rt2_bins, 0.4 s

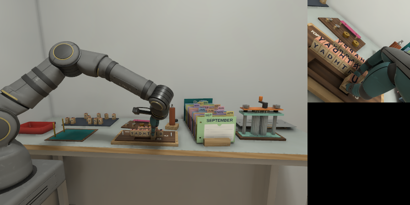R 337 -390 50, 17 18 -97, 98 -1 17, 6, tips 13 25 104, 13 51 105, 5 37 54. Base. Camera -308 -474 292, 98 12 -18, 12 -99 -2

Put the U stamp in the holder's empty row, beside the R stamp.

0 127 127 125 127 148 128 255 128 128 128 128 128 128 128 128 128 128 128 128
